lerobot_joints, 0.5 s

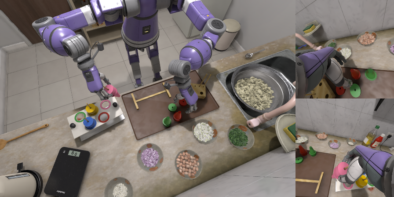R joints 76 86 -42 121 84 -74 56, 427 -320 250, -3 32 -95, 96 -25 -12, 42, tips 15 18 124, 24 75 125, 6 76 125, -10 42 56. L joints 102 12 -83 77 -127 92 -81, 586 -5 153, -5 -17 -98, -83 -55 14, 60, tips 15 -9 124, 24 -85 125, 6 -85 125, -10 -40 66. Torso joints 494. Base. Camera 814 -256 855, -42 13 -90, 34 94 -2
{"right_j1.pos": 76.0, "right_j2.pos": 86.4, "right_j3.pos": -42.1, "right_j4.pos": 120.5, "right_j5.pos": 83.8, "right_j6.pos": -73.6, "right_j7.pos": 55.7, "right_grip.pos": 44, "right_thumb_x.pos": 14.8, "right_thumb_y.pos": 18.0, "right_thumb_z.pos": 124.0, "right_index_x.pos": 23.5, "right_index_y.pos": 74.7, "right_index_z.pos": 125.2, "right_middle_x.pos": 5.5, "right_middle_y.pos": 75.7, "right_middle_z.pos": 125.0, "right_ring_x.pos": -9.9, "right_ring_y.pos": 42.1, "right_ring_z.pos": 55.8, "left_j1.pos": 101.6, "left_j2.pos": 12.3, "left_j3.pos": -82.8, "left_j4.pos": 77.1, "left_j5.pos": -126.6, "left_j6.pos": 92.3, "left_j7.pos": -81.3, "left_grip.pos": 63, "left_thumb_x.pos": 14.5, "left_thumb_y.pos": -9.3, "left_thumb_z.pos": 124.1, "left_index_x.pos": 23.7, "left_index_y.pos": -84.6, "left_index_z.pos": 125.2, "left_middle_x.pos": 6.2, "left_middle_y.pos": -84.6, "left_middle_z.pos": 125.2, "left_ring_x.pos": -9.9, "left_ring_y.pos": -40.2, "left_ring_z.pos": 66.0, "t1.pos": 493.9, "forward.pos": 0.0, "left.pos": 0.0, "turn_left.pos": 0.0}

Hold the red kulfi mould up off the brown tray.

{"right_j1.pos": 70.6, "right_j2.pos": 94.8, "right_j3.pos": -46.2, "right_j4.pos": 123.3, "right_j5.pos": 76.1, "right_j6.pos": -62.9, "right_j7.pos": 35.2, "right_grip.pos": 29, "right_thumb_x.pos": 17.5, "right_thumb_y.pos": 49.7, "right_thumb_z.pos": 114.8, "right_index_x.pos": 21.8, "right_index_y.pos": 58.1, "right_index_z.pos": 121.4, "right_middle_x.pos": 5.3, "right_middle_y.pos": 59.9, "right_middle_z.pos": 119.8, "right_ring_x.pos": -9.9, "right_ring_y.pos": 42.1, "right_ring_z.pos": 55.8, "left_j1.pos": 101.8, "left_j2.pos": 5.8, "left_j3.pos": -89.7, "left_j4.pos": 70.3, "left_j5.pos": -132.3, "left_j6.pos": 91.2, "left_j7.pos": -85.5, "left_grip.pos": 63, "left_thumb_x.pos": 14.6, "left_thumb_y.pos": -9.4, "left_thumb_z.pos": 124.1, "left_index_x.pos": 23.6, "left_index_y.pos": -85.0, "left_index_z.pos": 125.2, "left_middle_x.pos": 6.3, "left_middle_y.pos": -84.9, "left_middle_z.pos": 125.4, "left_ring_x.pos": -9.8, "left_ring_y.pos": -40.2, "left_ring_z.pos": 66.1, "t1.pos": 493.9, "forward.pos": 0.1, "left.pos": -0.2, "turn_left.pos": 0.0}
